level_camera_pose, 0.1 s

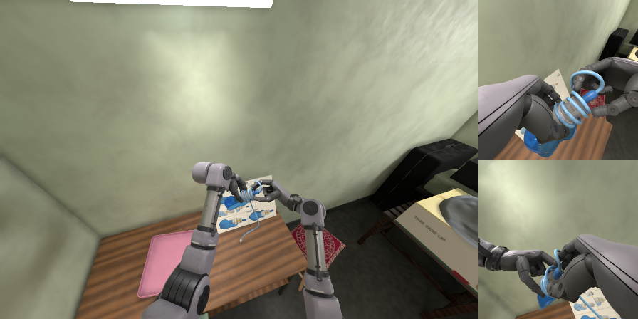R 68 525 418, -95 31 3, -1 -13 99, 35, tips 15 22 124, 23 72 125, 5 72 125, -11 40 66, -27 38 60. L 15 560 430, 47 83 -30, -24 -20 -95, 33, tips 13 -20 124, 23 -72 126, 5 -64 126, -12 -43 55, -28 -40 50. Base. Head 6 40. Camera 1028, 0 64 77, 100 0 0
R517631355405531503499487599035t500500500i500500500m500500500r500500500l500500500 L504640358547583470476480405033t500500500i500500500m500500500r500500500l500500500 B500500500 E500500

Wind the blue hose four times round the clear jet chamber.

R516632354405531505500486599035 L504640358547583470475480405019t504472492i499514497m500514494 E499500
